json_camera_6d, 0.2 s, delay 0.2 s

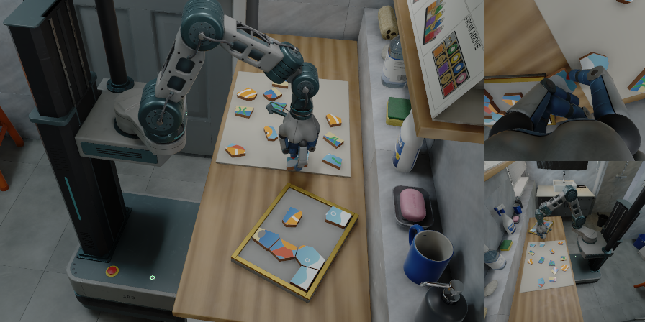R 154 -5 1391, -1 74 67, 99 -10 11, 0, tips 0 22 127, 25 0 159, 0 -18 94, -25 0 159. Base. Camera 1047, 2 -71 -71
{"arm": {"position": [0.154, -0.005, 1.391], "rotation": [-0.149, -0.663, 0.734, 0.989, -0.095, 0.115], "gripper": 0.000, "thumb": [0.000, 0.022, 0.127], "index": [0.025, 0.000, 0.159], "middle": [0.000, -0.018, 0.094], "ring": [-0.025, 0.000, 0.159]}, "base": [0.000, 0.000, 0.000]}

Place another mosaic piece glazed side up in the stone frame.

{"arm": {"position": [0.180, 0.083, 1.303], "rotation": [-0.466, -0.573, 0.674, 0.884, -0.322, 0.338], "gripper": 0.000, "thumb": [0.000, 0.028, 0.121], "index": [0.012, 0.000, 0.154], "middle": [0.000, -0.023, 0.093], "ring": [-0.012, 0.000, 0.154]}, "base": [0.000, 0.000, 0.000]}
